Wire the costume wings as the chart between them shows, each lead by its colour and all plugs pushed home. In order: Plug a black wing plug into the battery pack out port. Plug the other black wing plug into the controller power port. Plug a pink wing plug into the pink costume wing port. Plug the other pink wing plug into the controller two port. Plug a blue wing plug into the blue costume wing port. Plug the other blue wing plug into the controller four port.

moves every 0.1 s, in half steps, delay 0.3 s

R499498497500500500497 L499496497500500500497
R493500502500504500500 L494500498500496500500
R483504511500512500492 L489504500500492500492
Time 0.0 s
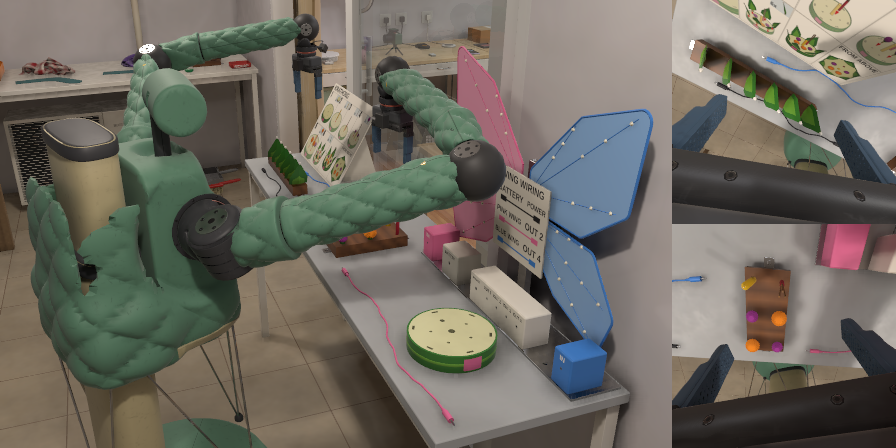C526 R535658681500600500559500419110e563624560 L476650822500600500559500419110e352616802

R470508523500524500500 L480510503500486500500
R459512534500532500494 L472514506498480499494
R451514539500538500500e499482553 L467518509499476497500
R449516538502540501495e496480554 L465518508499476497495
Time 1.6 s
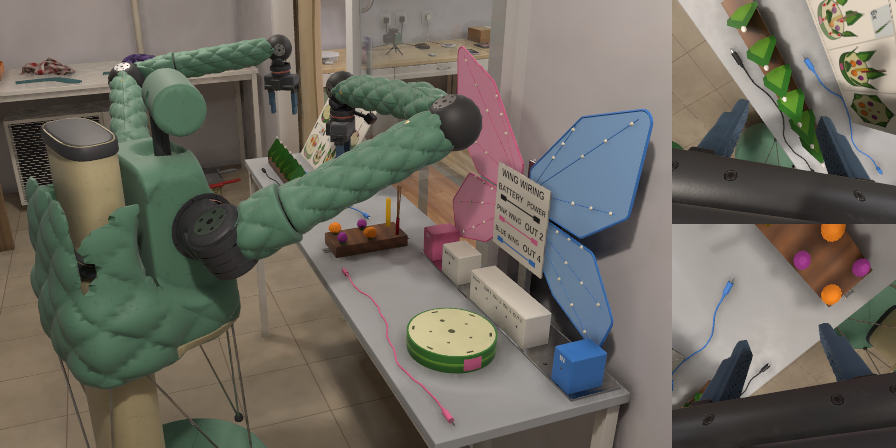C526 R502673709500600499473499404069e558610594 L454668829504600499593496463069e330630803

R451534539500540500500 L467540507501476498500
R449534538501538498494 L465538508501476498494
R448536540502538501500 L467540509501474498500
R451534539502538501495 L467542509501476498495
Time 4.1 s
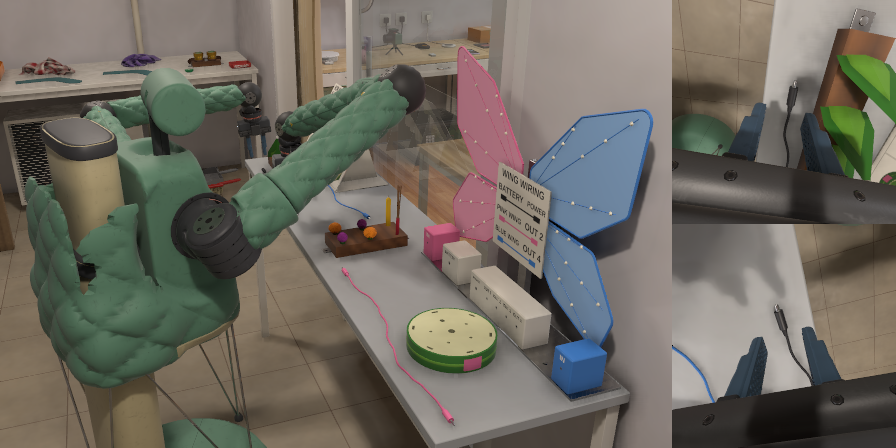C526 R465708740500600500404500473037e536605647 L429707838508600502596492525037e304659798

R501526503500494500500 L506524496501492498500
R503542503500492500500 L508540497501490498500
R503548503500494500500 L510546495500492500500
R502546501500496500500 L506544496
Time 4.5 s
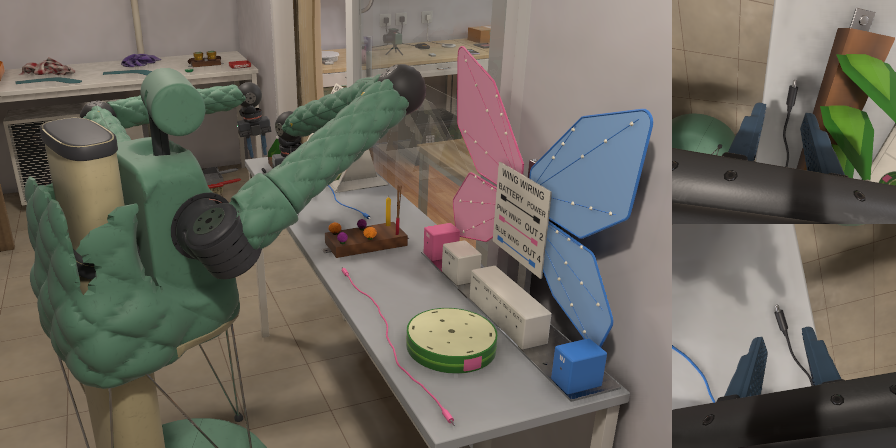C526 R465708741500600500404500473037e536605647 L429708837508600502596491526036e304660798

R500538500e495524524 L503534497502498501500
R499528497 L501526498
R499516497 L501516498
R499508497 L501506498
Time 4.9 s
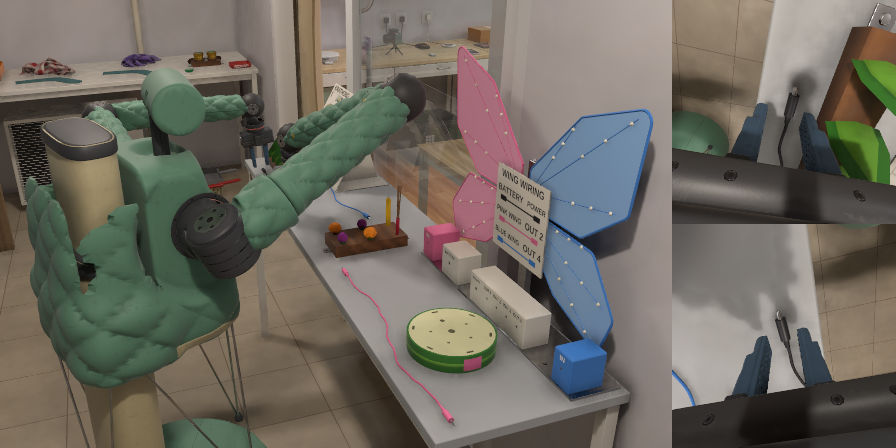C526 R466718742500600500405500468028e537611651 L431718837508600502595491531034e305660799

hold
hold
R499498497500500500472 L499496497501500498466
hold
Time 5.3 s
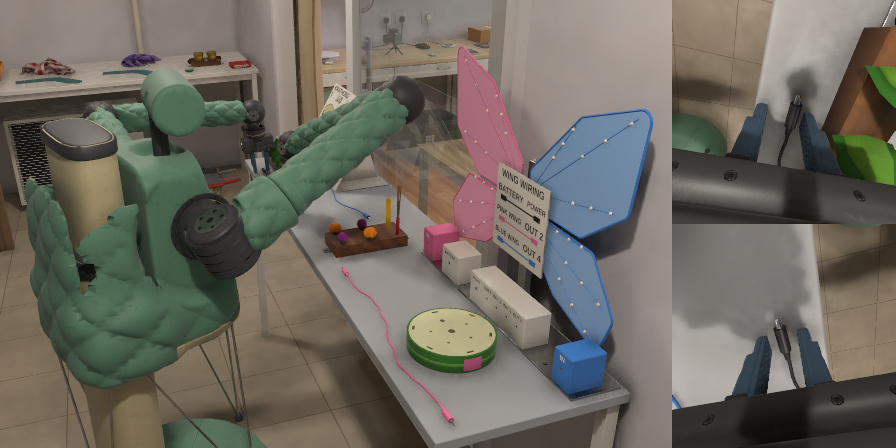C526 R466723742500600500405500468028e537613652 L431722837508600503594491532034e306661799

L499496497500500500500
hold
hold
hold
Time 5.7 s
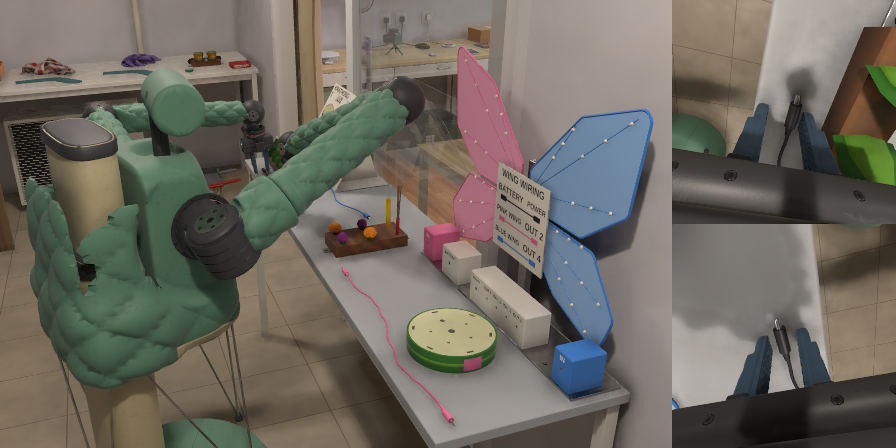C526 R466723742500600500405500468015e537613652 L431722837509600503594490532022e305662799

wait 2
R501474498 L499474497
R501448496 L496448494
R505418487500496500500 L498416482500504500500
R507402475500492500500 L501400468499508502500
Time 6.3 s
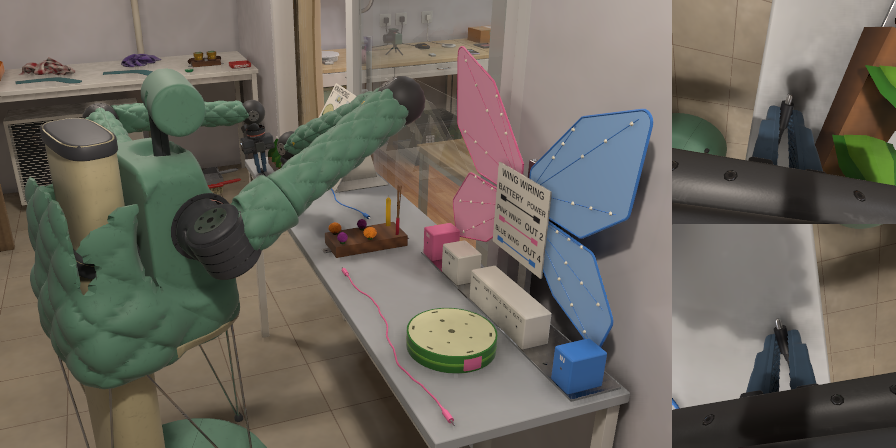C526 R466723742500600500405500468010e537613652 L431722837509600503594491532011e306661799

R516396459500488500500e513462445 L510394450498512506500
R521406446500484500500 L518406436497516507500
R525410441500480500500 L524410426499520508500
R526418437500478500500 L524416421500520506500e534460511
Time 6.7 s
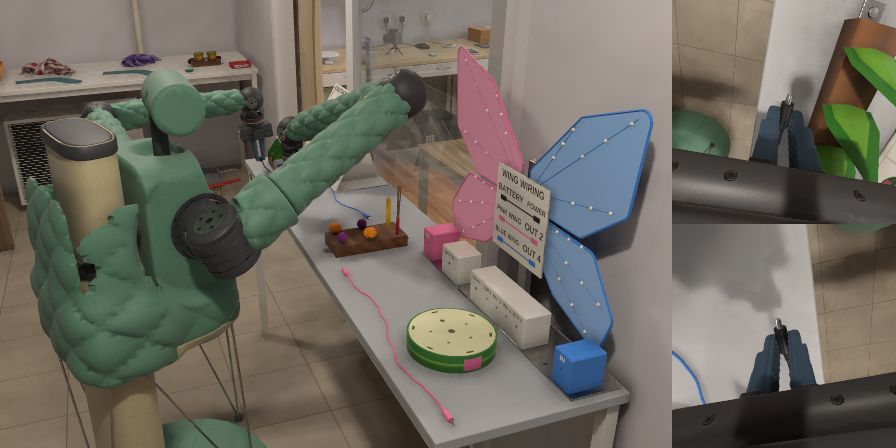C526 R467709740500600500406500465010e538607645 L431708834509600503595491529011e305660799

R528426432498478499500 L525426418498520506500e537454510
R533436425498478499500 L529434413498522506500
R540446419498478499500 L536446405499522504500
R546458415500478500500e535508408 L540456400499522504500
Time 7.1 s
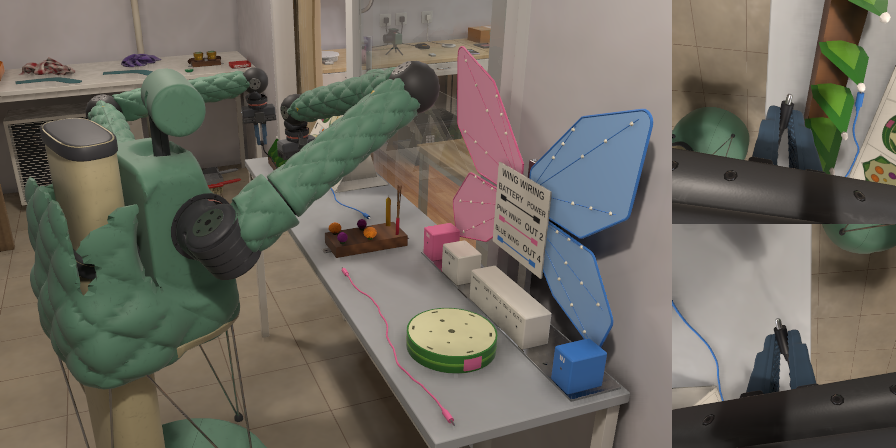C526 R472690728500600501412500453010e542599629 L435690820504600502598496517011e310654800

R547472411500478500500e533512408 L543468399499520502500
R550480410497478501500e534520406 L546478398499520502500
R550490410497478501500e532530405 L546486398498520499500
R551494410498478499500e531536403 L546492396498520499500
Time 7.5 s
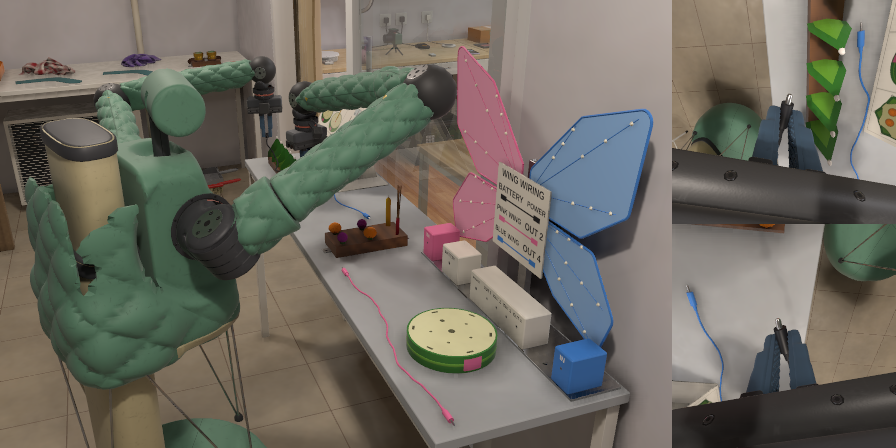C526 R480679712501600500420501440010e549598609 L442679802501600501600499502011e318645802

R552496409500480500500e526538399 L547494394498520499500
R552496409500480500500e523540395 L549494395500520500500
R552498409500480500500e517542395 L548494396500518500500
R552498409498478499500e513546394 L549494395500520500500
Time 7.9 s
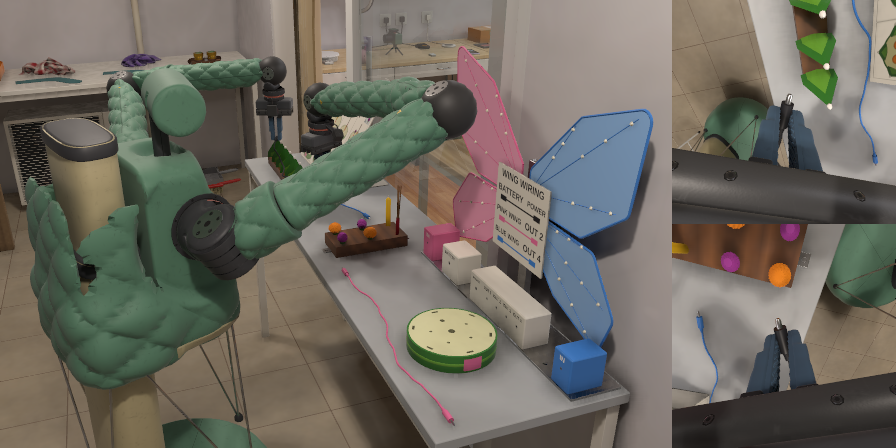C526 R490677694500600500431500428010e555603587 L452676780501600500599500487011e329636804

R552496409498478499500e507548391 L546494396498520499500
R552496409498480499500e503552392 L546494396498520499500
R553496407500480500500e495556389 L549494395498520499500
R552496409500480500500e490556393 L548494396500520500500
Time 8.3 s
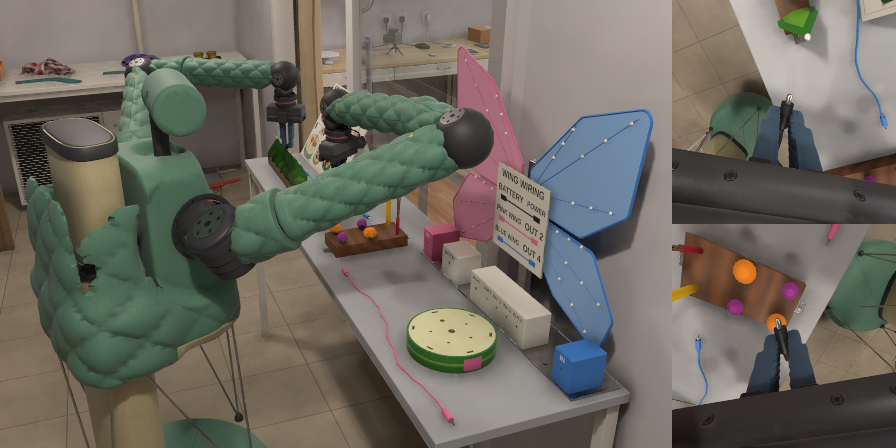C526 R501677675500600500443500418010e558611563 L462675759500600501596500473011e346626805

R552496409500478500500e484558391 L548496396500520500500
R552496409498478499500e479556393 L546494396498518499500
R552496409498478499500e473558398 L546494396498518499500
R551496410498480499500e470560401 L546494396499520497500
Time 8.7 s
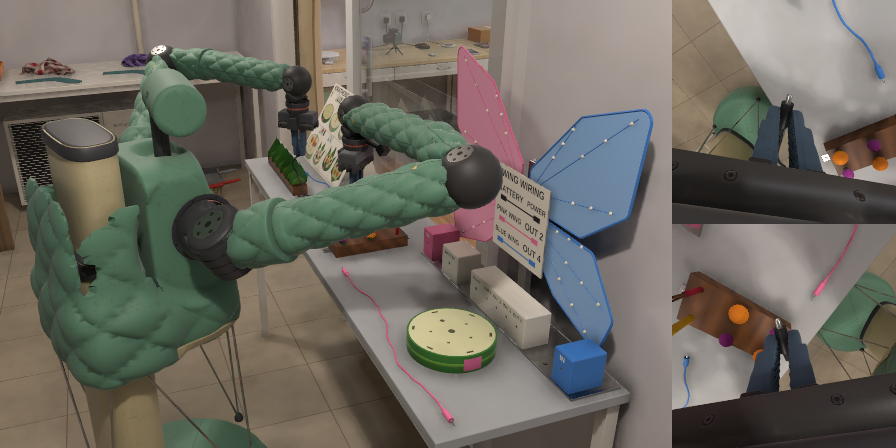C526 R512677656500600500455500410010e557621539 L472675738500600500591500460011e365616803

R551496412501480498500e464562405 L548494396499520497500
R551498412501480498500e460562410 L548496398498520499500
R549500416498480499500e462560421 L550500403500520500500
R548502420498478499500e460556427 L552502402500522500500
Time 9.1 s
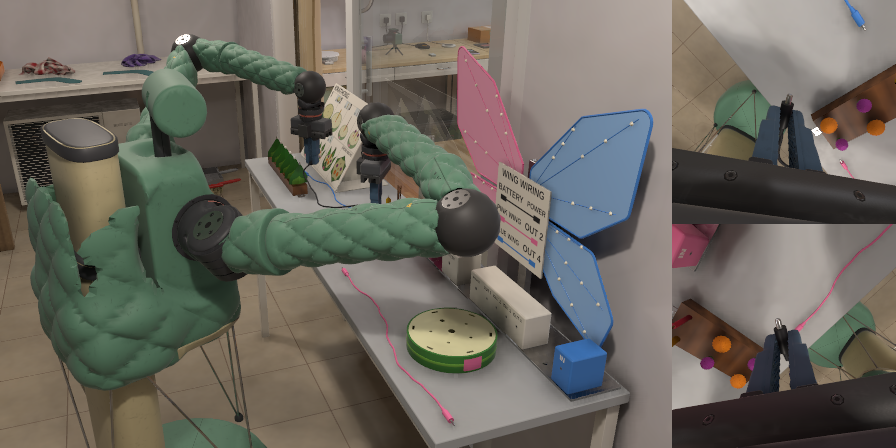C526 R524676637500600500470500405010e551633515 L483674716500600500585500448011e387608797

R547506428498480499500 L555506406498520499500
R547508432498480499500 L558510409498520499500
R548510437498480499500 L564514411498520499500e613504440
R546514441500482500500 L568516412499522497500e609504435
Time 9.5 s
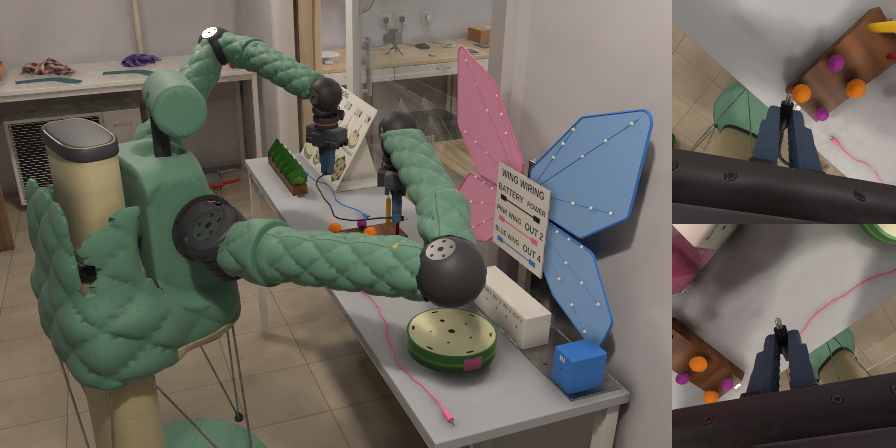C526 R535677619500600501485500401010e541646496 L494674695500600501576500435011e410602787

R542518446501482498500 L568520417501522498500
R542522452501482498500 L571524420501520498500
R542524458499482497500 L574528425498520499500e600530435
R542528463498484499500 L577532427498522499500e597532432
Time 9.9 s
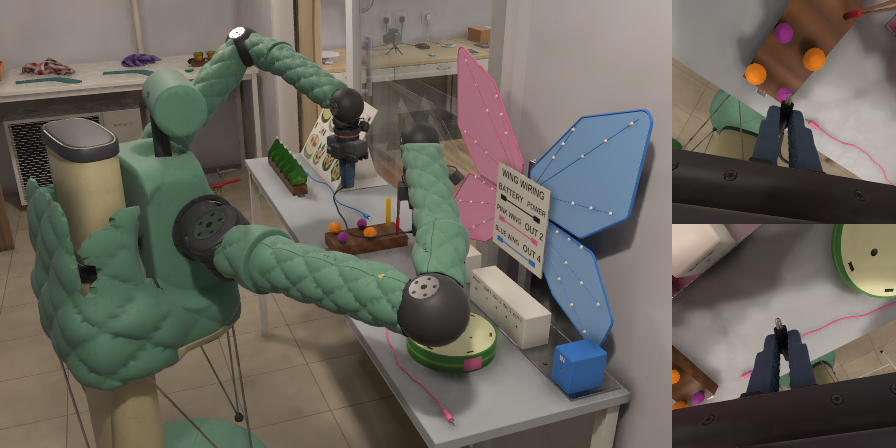C526 R545680606499600500499500400010e533656485 L507677676500600500566500425011e431601775

R540528468498484499500 L580532432499522497500
R539530470500484500500 L580534432501520498500
R537530471501484498500 L579534434501520498500
R537530471501484498500 L578534436499520497500e579544428
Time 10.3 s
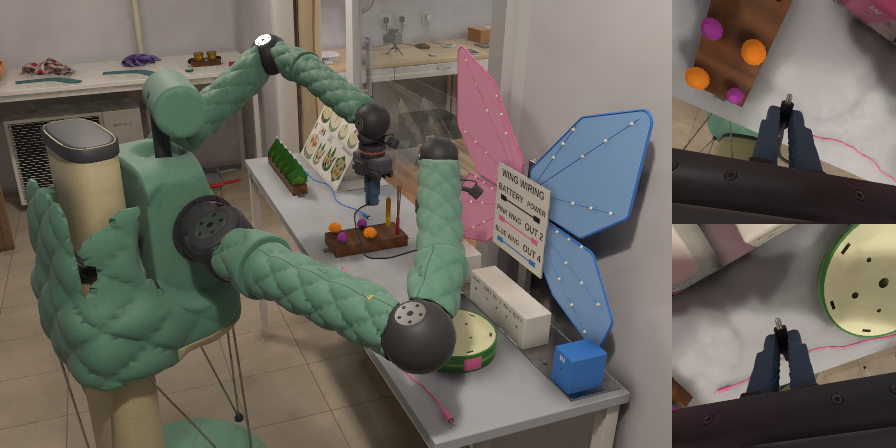C526 R554686597500600500511500401010e527663479 L523683660499600500554500416011e451605762

R534528472500486500500 L575532439499520497500e571540427
R530524477500488500500 L563526447499516497500
R524518483499490497500 L550522459501514498500
R515510489499492497500 L537514471501510498500
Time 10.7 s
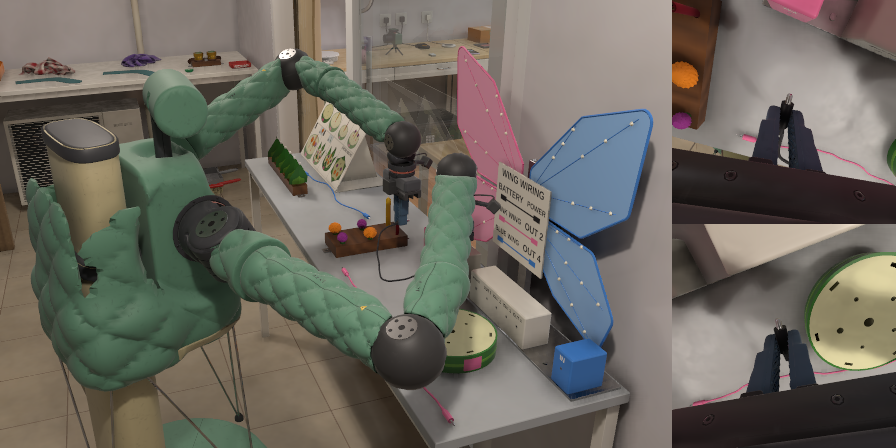C526 R563693590500600500523500403010e523667475 L540691646499600500541500409011e468613747

R507504494 L518506486
hold
hold
hold
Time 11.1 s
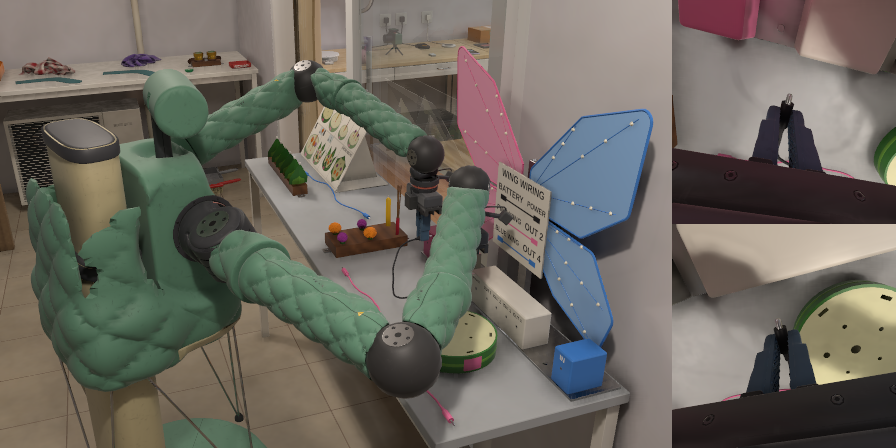C526 R568698586500600500530500405010e521669473 L552697637500600500531500405011e477619737

hold
hold
R496496500 L497498503
R495494502
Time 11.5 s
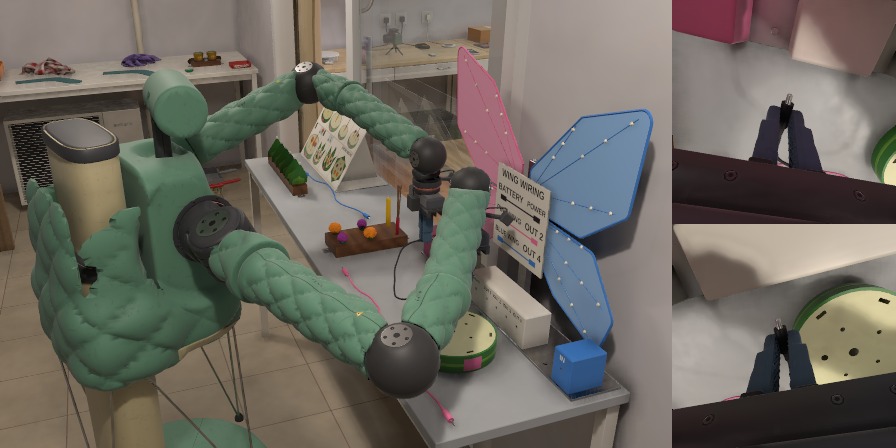C526 R569698586500600500531500405010e520669473 L553697636500600500531500405011e478619736

L495496502
R497496503
hold
hold
R496506509 L503508493
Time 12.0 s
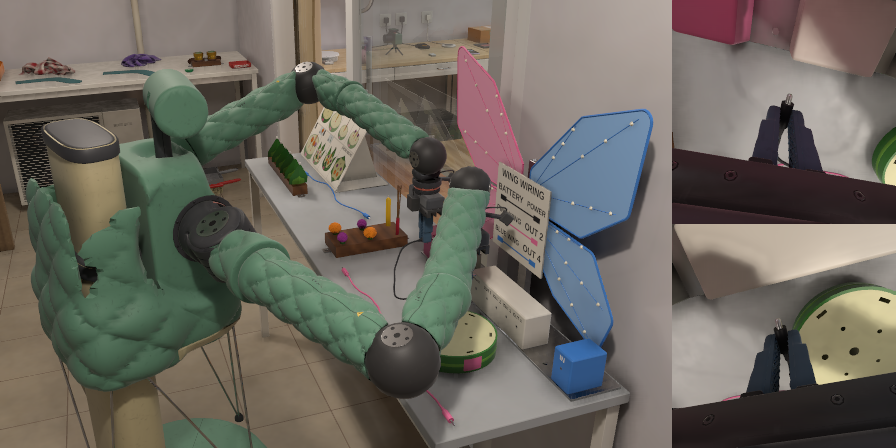C526 R569698586500600500531500405010e521669473 L552697636500600500531500405011e477619736

R494518521 L509520482
R493534534 L516536470
R494542538 L521542467e534532457
R495542535 L520542471e530532460
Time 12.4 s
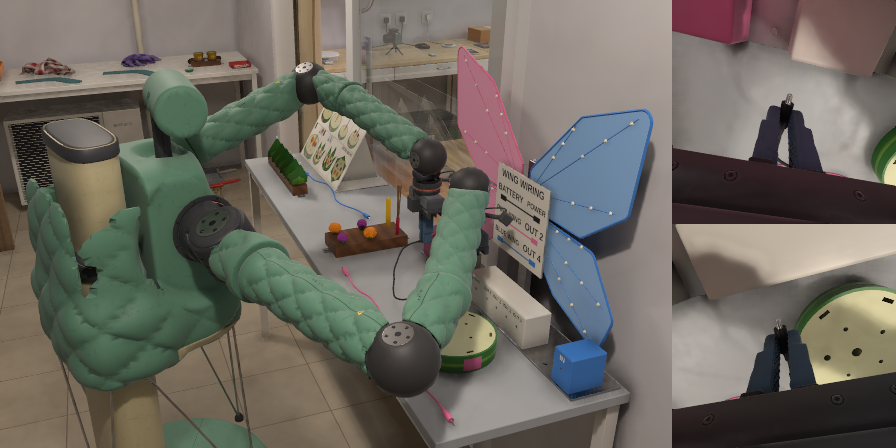C526 R568699587500600500531500405010e521669473 L553698635500600500531500405011e478620736

R498536527502498501500 L514536480e525532469
R502526516 L509528493e519528479
R506518507500500500500 L508520501
R507508503 L509508504
